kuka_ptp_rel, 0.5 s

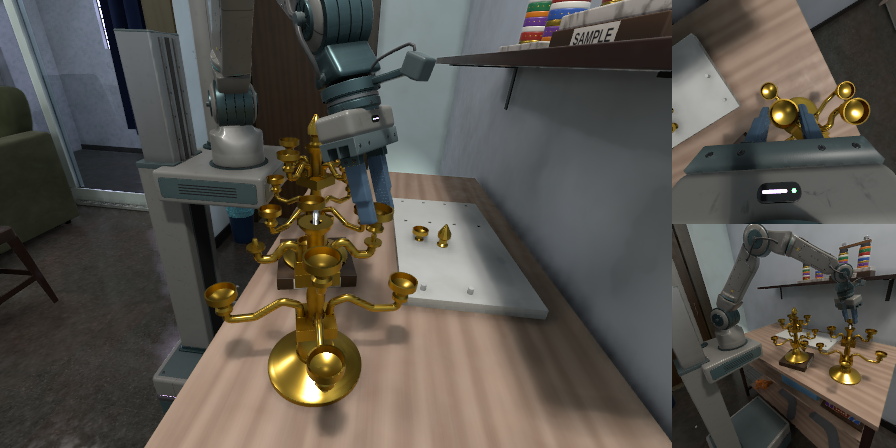R joints 63 34 11 86 2 42 -30, 451 -502 272, 29 -17 -94, -44 -90 3, 40. Torso joints 576. Base. Camera 439 -885 439, -9 89 -45, 99 12 3

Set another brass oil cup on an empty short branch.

PTP_REL {A1 0.06, A2 0.64, A3 -0.04, A4 0.91, A5 0.03, A6 -1.53, A7 -0.24}
GRIP(30.4)
